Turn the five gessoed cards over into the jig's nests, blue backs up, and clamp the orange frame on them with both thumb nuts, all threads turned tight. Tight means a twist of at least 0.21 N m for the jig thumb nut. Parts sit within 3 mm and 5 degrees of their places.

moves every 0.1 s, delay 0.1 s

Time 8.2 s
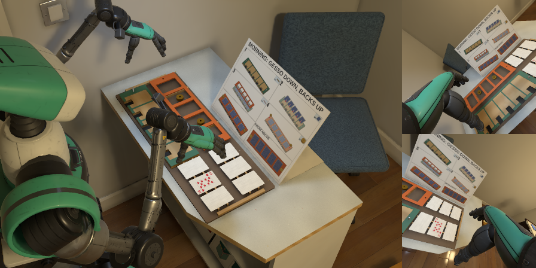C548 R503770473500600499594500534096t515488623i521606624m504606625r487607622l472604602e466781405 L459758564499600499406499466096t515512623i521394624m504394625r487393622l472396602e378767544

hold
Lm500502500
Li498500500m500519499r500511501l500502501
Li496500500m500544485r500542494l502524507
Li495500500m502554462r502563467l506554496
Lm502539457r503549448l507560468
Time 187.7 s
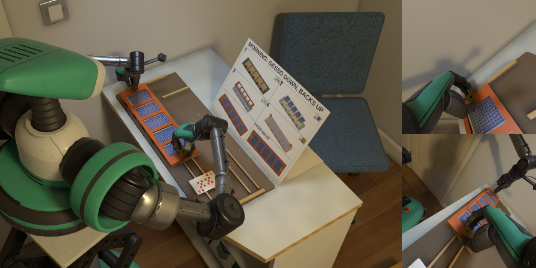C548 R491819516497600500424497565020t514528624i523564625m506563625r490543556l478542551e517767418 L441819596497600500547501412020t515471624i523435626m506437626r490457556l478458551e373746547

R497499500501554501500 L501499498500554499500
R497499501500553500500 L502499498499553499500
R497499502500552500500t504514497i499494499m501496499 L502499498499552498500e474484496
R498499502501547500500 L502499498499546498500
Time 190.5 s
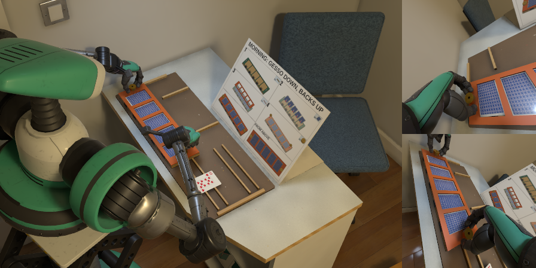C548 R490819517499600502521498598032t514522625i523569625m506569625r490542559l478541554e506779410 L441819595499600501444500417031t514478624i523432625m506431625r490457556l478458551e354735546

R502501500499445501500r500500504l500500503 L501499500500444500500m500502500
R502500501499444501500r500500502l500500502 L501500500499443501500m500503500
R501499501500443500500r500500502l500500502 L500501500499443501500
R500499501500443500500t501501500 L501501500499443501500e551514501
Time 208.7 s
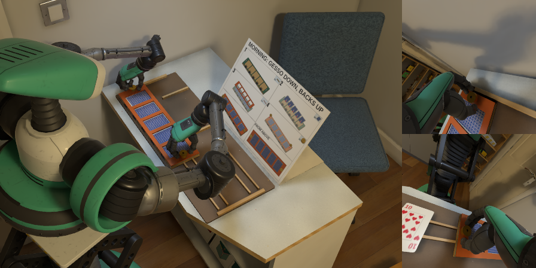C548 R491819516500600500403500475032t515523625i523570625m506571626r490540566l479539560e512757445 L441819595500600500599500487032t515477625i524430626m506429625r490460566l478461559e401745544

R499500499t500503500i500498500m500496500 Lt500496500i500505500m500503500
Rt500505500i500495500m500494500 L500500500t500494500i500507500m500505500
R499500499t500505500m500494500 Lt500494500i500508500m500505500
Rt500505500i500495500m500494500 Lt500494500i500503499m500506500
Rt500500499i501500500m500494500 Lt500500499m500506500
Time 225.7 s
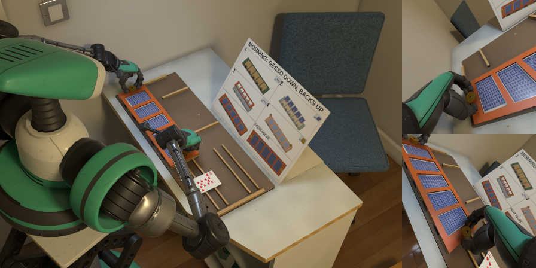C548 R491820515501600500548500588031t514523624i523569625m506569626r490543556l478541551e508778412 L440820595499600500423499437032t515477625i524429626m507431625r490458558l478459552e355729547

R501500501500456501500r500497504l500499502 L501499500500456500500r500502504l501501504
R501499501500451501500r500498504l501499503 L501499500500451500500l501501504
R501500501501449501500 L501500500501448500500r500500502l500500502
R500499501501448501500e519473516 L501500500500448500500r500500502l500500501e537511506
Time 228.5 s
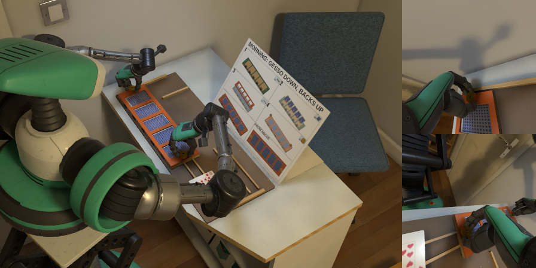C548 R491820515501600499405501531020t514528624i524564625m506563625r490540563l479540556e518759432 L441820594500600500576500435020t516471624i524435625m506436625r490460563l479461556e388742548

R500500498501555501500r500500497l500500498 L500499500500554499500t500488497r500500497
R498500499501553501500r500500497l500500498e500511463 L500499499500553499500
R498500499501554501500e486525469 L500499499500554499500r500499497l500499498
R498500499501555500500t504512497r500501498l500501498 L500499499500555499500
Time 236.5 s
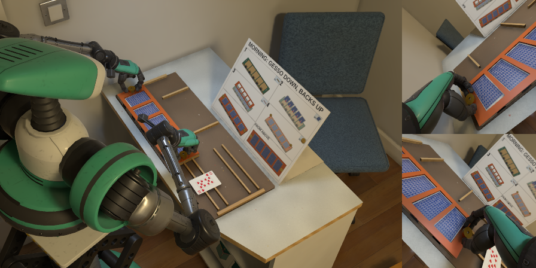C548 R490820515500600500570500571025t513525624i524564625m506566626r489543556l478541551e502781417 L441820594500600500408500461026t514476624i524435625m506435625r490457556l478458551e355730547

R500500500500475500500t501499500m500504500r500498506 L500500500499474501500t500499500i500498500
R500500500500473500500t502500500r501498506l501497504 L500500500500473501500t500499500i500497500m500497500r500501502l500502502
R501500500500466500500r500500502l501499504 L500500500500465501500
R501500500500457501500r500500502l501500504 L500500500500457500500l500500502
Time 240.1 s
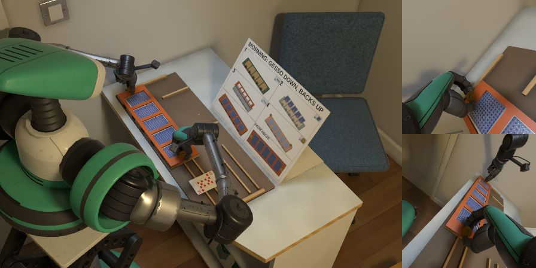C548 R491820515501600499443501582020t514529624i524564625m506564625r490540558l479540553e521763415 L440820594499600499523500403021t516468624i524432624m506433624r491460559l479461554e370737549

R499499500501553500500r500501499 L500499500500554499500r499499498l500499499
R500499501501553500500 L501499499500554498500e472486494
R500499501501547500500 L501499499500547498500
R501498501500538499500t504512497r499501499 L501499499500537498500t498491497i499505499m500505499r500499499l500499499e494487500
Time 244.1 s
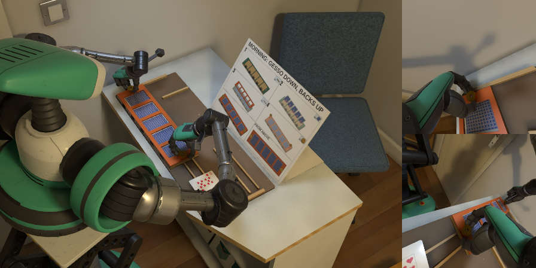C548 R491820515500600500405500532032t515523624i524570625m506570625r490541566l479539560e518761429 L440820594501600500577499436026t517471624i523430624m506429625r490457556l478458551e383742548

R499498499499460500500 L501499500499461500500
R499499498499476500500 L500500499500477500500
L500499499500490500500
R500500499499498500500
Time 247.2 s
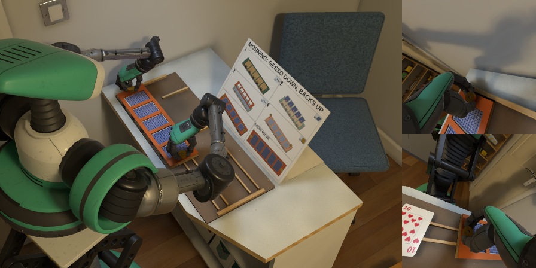C548 R490821515500600501403500475018t517530624i524562624m506564624r490541557l479540552e511758444 L440820595500600501599500486019t513469624i525436625m506435624r490459558l479460552e400746544

Rm499484494r499501499l500501499
Lr499499499l500499499
L499505501499500500500
R500505500500506500500 L499505500499506500500
R499505500500514500500t501533486r500501499l500501499 L500505500499514500500t506466484r500498499
R499505500499520500500 L499505500500520500500
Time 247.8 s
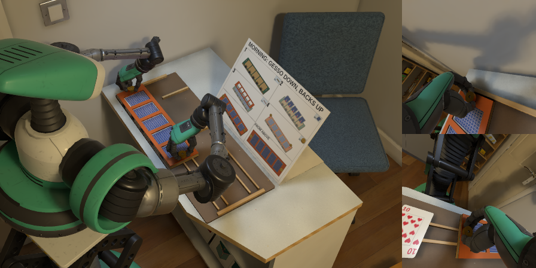C548 R490821515500600501403500477018t516530624i524562625m506564624r490542557l478541551e512758444 L440820595500600500599500484018t513469624i525436625m506434624r490458556l478458551e400746544

R499505501499521500500 L500505500500521500500e480497506
R499505501500516500500 L499505500500515500500e486496505
Rt507534485i497488495m499483492 L500505501499507500500t501467485i496516494
hold
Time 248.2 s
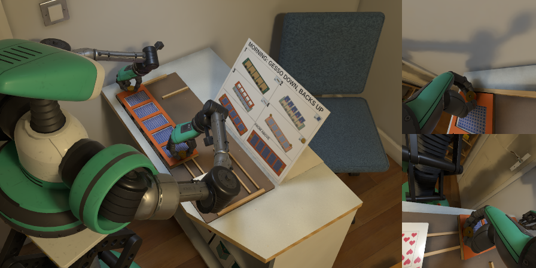C548 R490821514500600500400500503018t510530624i524560624m506565625r490543556l478542551e515760437 L440821594500600501591500459017t519468624i525435625m505436624r490457556l478458551e393744546

hold
Lt498468485
R500505502499502500500t510534485i498488496 L500505501500503500500
R500505502499507500500 L500505501500511500500
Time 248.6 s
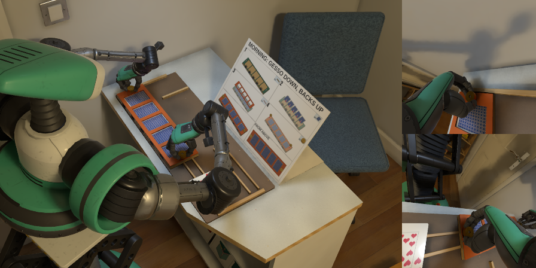C548 R490821514500600501400500504018t511530624i523560624m505565624r490543556l478542551e515761436 L440821594500600501591500459018t518468624i524434625m505436624r490457556l478458551e392744546

R500505501500511500500 L500505500499517500500
R499505500500512499500 L499505500499520500500
R499505500500511500500 L500505500499518500500t496468485
L500505500500511500500
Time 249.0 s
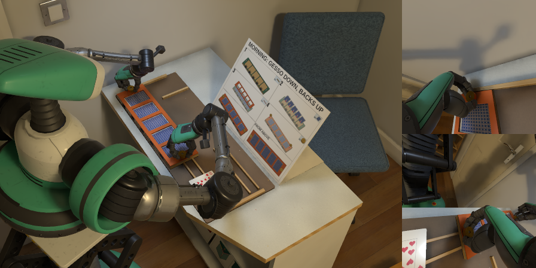C548 R490821514500600501401500515017t512530624i524560624m505565624r490543556l478542551e516761433 L440821594500600501582500443017t519468624i523434625m505436624r490457556l478458551e387743548

Lt494468485i498518494m501513494
Rt510534485m500482493 L500505501499502500500
Lt493468485
hold
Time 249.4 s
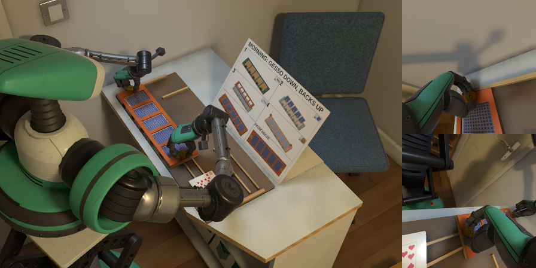C548 R490821514500600501402500520017t512530624i524560624m505565624r490543556l478542551e516762431 L440821594500600501576500435017t519468624i524434625m506437624r490457556l478458551e385743548

R500505501499501499500 Lt492468485i498517494m500513495
R500505501499507499500t511534485 L500505500500504500500
R500505501499515500500 L500505500500507500500
R500504500500514500500e505501487 L500505500499507500500
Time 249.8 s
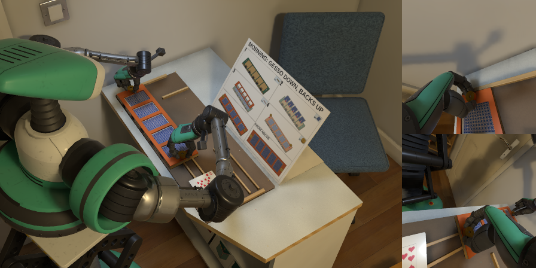C548 R490821514501600501403501522017t512530624i524560624m505565624r490543556l478542551e517762430 L440821594500600501576500435018t517468624i524434625m505436624r490457556l478458551e384742548

Lt493468485
L500505500
R500504501499501500500
hold
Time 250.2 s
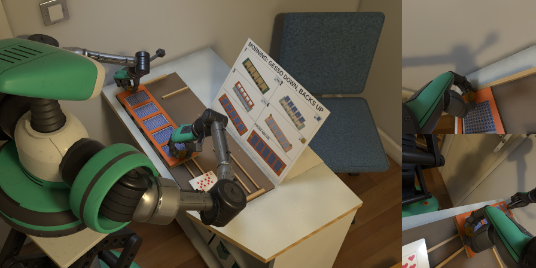C548 R490821514501600501406500533017t513530624i524560624m505565625r490543556l478542551e518762427 L440821594500600501572500431018t515468624i524435625m505436624r490457556l478458551e383742548

hold
R500505500500504500500t511534484
R500505500500507500500
R500505500499507500500
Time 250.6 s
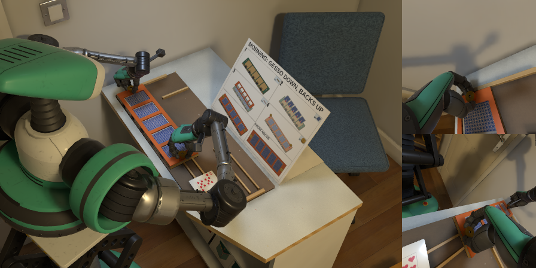C548 R490821514500600501407500536017t513530623i524560624m505566625r490543556l478542551e518762427 L440821594500600501572500431018t514468624i524435625m505436624r490457556l478458551e383742548

hold
L500506500
R500505500t512534484i497488495m501481491
hold
R500505500500502500500
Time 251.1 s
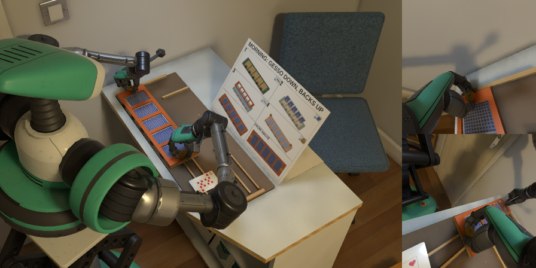C548 R490821514500600500408500540017t513531623i524560624m505566625r490543556l478542551e518762426 L440821594500600501572500431018t514468624i524435625m505436624r490457556l478458551e383742548

R501505500500505499500t505531486i497489496
R503503500500506499500t495516492i498490497m499486495
hold
Rt495516492i499488496m499486495
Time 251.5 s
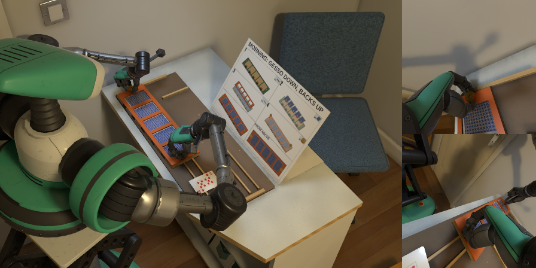C548 R489822514500600501410500543000t525548618i522556622m507560622r490543556l478542551e518763425 L440821594500600500572500431018t513469624i524435625m505436624r490457556l478458551e383742548

Rt496518491i499488496m499485494
R505504500i499487496
R505503500t496519490i498486495m498484493
R505501500t496520490
R505498499i497485494m498483492
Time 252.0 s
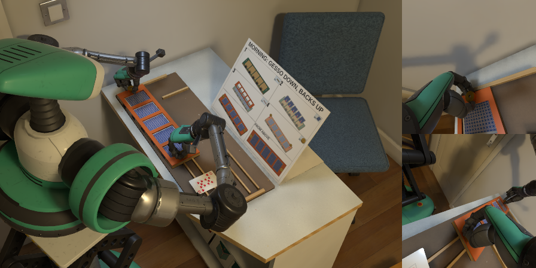C548 R489821514500600501410500545000t524547619i524555624m506559624r490543556l478542551e518763424 L440821594500600500572500431018t513469624i524435625m505436624r490457556l478458551e383742548

R505492499
R505487499t497519489i496483493m501484492 L499505500
R504489500t498519489i496482492 L498505500500501500500
R502495501m500492496
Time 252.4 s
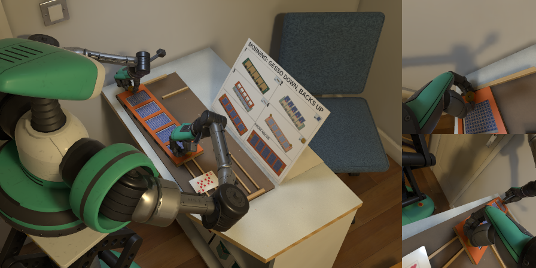C548 R490819514501600500411500545000t522550619i523557625m505549621r490543556l478542551e519762424 L440821594500600500572500431018t513469624i524435624m505436624r490457556l478458551e383742548

Rt499520489i497480492m499497500
Rt494487505i499500500m501511508r500499502l501499502 L499505500
Rt496490506i497496500m501508507r500497510l501497509 L500501501500500500500
Ri497498501m501507506
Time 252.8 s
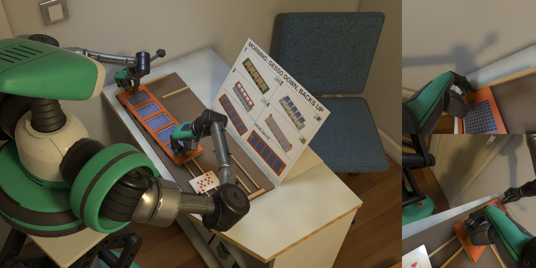C548 R490817514501600501411500545000t518553618i527553624m505543619r490543556l478541551e520762424 L440821594500600501572500431018t513469624i524435624m505436624r490457556l478458551e383742548

Rt497492505
Rt498501499i497492497m500501501r500500501l500501501
R500500500t500514492i495485494m499496498r500501498l501501498
Rt501523485i494481491m498492495r500500498 L499501501t499471488i497514496m500513495
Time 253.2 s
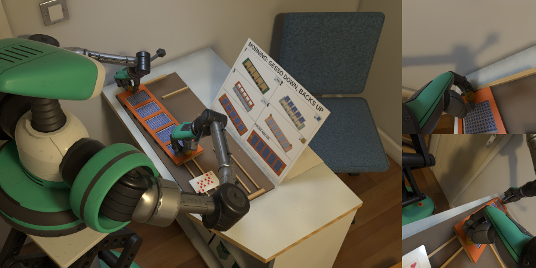C548 R490817514501600501411500545000t517551621i525555627m506544622r490540565l479539559e520762424 L440821594500600501573500431018t513469624i524435624m505436624r490457556l478458551e383742548

Rt501514490i497487494m500498498r500500498 L499500501500495500500t498486495i499506498m500506498
Rt499492500i500503500m500514504r500500501l500500501 L499499501500486500500t500501500i501500500m500500501
Rt498471504i500517502m501526507r500500502l500500502 L499499501500486500500i501499500m500499500
Rt497466505i501519502m500531507 Lt500501500i500498500m500498500
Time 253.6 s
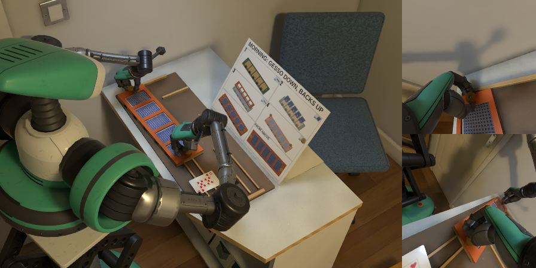C548 R490818514501600500411500545000t517552618i526555626m505544619r490540564l479539558e520762424 L440821594500600501580500440021t512472624i525435625m505435625r490457556l478458551e385743548

Ri500515500r500500502 Li500497500m500498500
Rt499489501i499507499r500500501 L500499500500500500500t500502500i500496500m500496500
Lt502507500i499494501m501494501r500502504l500502504
R500499500m501501500 L500499500t503508500i499496501l500501503
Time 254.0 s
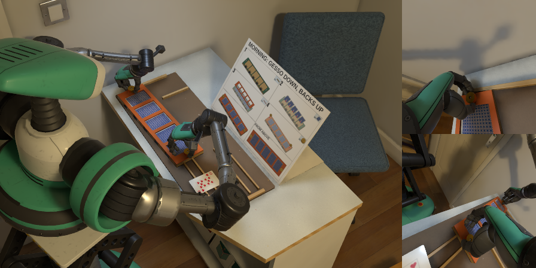C548 R490818514501600500411500545037t514520623i525573626m505572626r490540566l479539559e520762424 L440820595500600501582500443027t512474624i525431625m505432625r490457556l478458551e387743548

R500496500t501501501i499500500 L500496500t502504500r500502506l501502506
R500492500 L500493500l501501504
R500488500 L500488500r500500504l500500503
R500485500i500499499 L500484500t500499500r500500502l500500502
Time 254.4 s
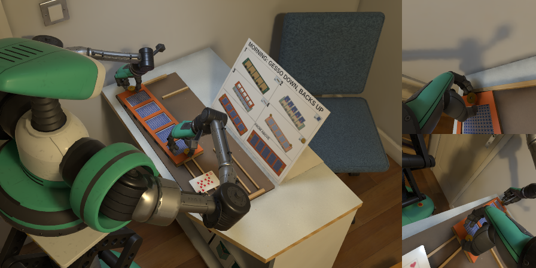C548 R490816514501600501411500545037t514521624i524573626m506573626r490540566l479539559e520761424 L440819595500600501582500443036t515479624i524428626m506428625r490459562l479461557e386743548

R500485500 L500484500r500500502
R500488500 L500489499r500500502
R501493500 L500494500l501500501
L500497500r500501501
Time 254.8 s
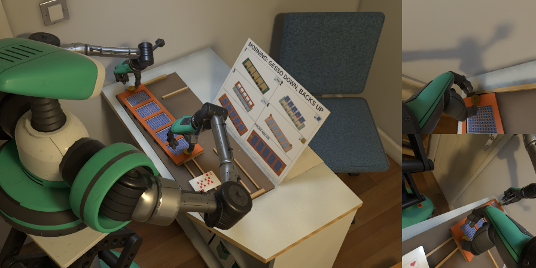C548 R490810514501600501411500545036t514521624i524572625m506573626r490540566l479539559e521760423 L440813594500600501582500443036t515479624i524428626m506428625r490459565l478461559e385741549

hold
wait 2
R499500499
hold
L501500499
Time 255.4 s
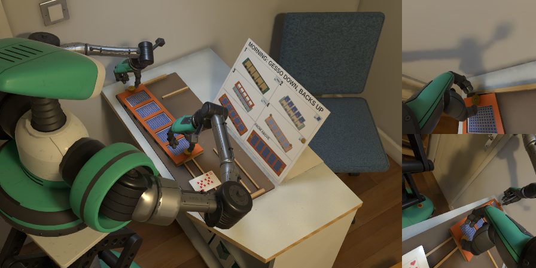C548 R490810514501600500411500545036t514521624i524572625m506573626r490540566l479539559e521759423 L440813595500600501582500443036t515479624i524428626m506428625r490460566l479461559e385740549

hold
hold
hold
R501497501500495500500 L499497500500497500500
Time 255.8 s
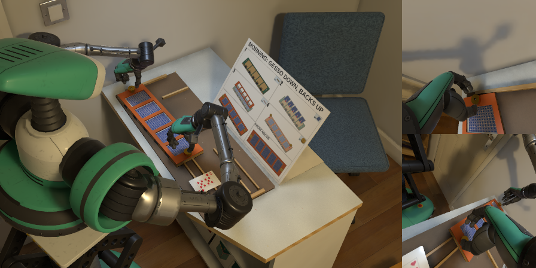C548 R490810514501600500411500545036t514521624i524572625m506573626r490540566l479539559e521759423 L440813594500600501582500443036t515479624i524428626m506428625r490460566l479461559e385741549

R501495501500489500500 L499495500500492500500
R503495503500482500500 L500493501499487500500
R505497504500475500500 L499494502499482500500
R508500507499469500500 L498495503500478500500
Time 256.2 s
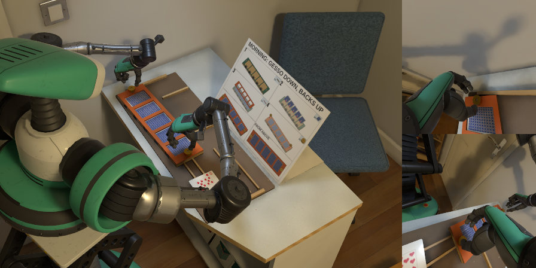C548 R491809515501600501404500528036t514521624i524572625m506573626r490540566l479539559e521759427 L440811594500600500589500454036t515479624i524428626m506428625r490460566l479461559e387741548

R509503508499465500500 L498498503500476500500e521500496
R508505508499467500500 L498501503499478500500
R506506505500472500500 L499503503499481500500
R503506503500481500500 L499505501500487500500
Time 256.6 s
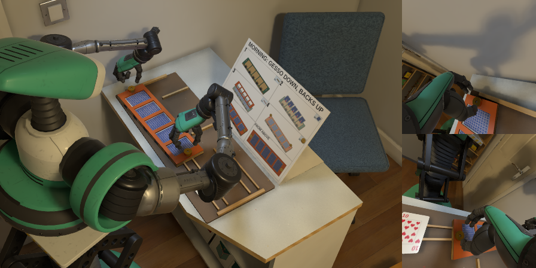C548 R494810518500600500401500484036t514521624i524572625m506573626r490540566l479539559e515755442 L439811596500600500599500483036t515479624i524428626m506428625r490460566l479461559e394741547

R501505501500488499500 L500504500500492500500
R500503500500494499500 L499502500500496500500
hold
hold
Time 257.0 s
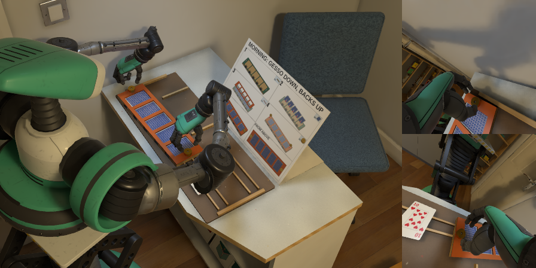C548 R495812518500600500405500469036t514521624i524572625m506573626r490540566l479539559e511753448 L439812596500600499600500494036t515479624i524428626m506428625r490460566l479461559e399742545

R500500500500500500500
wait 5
R501500500
hold
hold
hold
